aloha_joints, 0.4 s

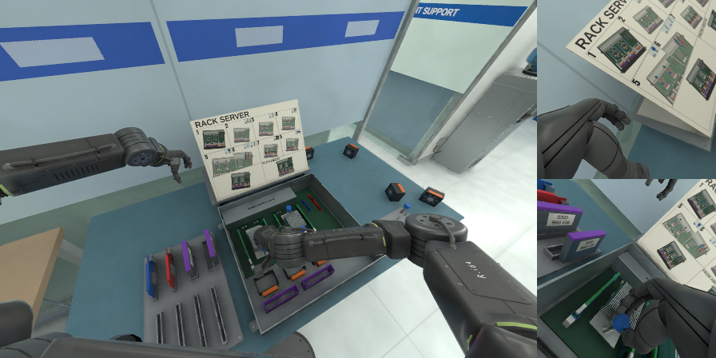R joints 62 26 -100 121 21 -70 71, 372 44 73, 1 1 -100, 80 59 1, 14, tips 0 28 101, 22 50 104, 7 58 106, -8 28 56, -18 34 43. L joints 109 69 -120 108 64 -49 51, 545 332 216, 0 0 -100, -100 -1 0, 58, tips 13 -4 105, 20 -75 105, 6 -74 105, -8 -34 56, -18 -33 50. Torso joints 774. Base. Camera 132 10 640, 69 5 -72, 8 -100 0
[1.910, 1.204, -2.095, 1.881, 1.122, -0.857, 0.884, 0.71, 0.013, -0.004, 0.105, 0.020, -0.075, 0.105, 0.006, -0.074, 0.105, -0.008, -0.034, 0.056, -0.018, -0.033, 0.050, 1.076, 0.446, -1.739, 2.118, 0.374, -1.223, 1.233, 0.17, 0.000, 0.028, 0.101, 0.022, 0.050, 0.104, 0.007, 0.058, 0.106, -0.008, 0.028, 0.056, -0.018, 0.034, 0.043, 0.774, 0.000, 0.000, 0.000]

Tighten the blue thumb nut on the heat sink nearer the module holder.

[1.912, 1.209, -2.095, 1.884, 1.122, -0.857, 0.882, 0.72, 0.013, -0.004, 0.105, 0.020, -0.075, 0.105, 0.006, -0.074, 0.105, -0.008, -0.034, 0.056, -0.018, -0.033, 0.050, 1.078, 0.444, -1.739, 2.116, 0.379, -1.230, 1.229, 0.38, 0.011, 0.018, 0.104, 0.020, 0.062, 0.105, 0.006, 0.062, 0.105, -0.008, 0.032, 0.055, -0.018, 0.033, 0.048, 0.774, 0.000, 0.000, 0.000]
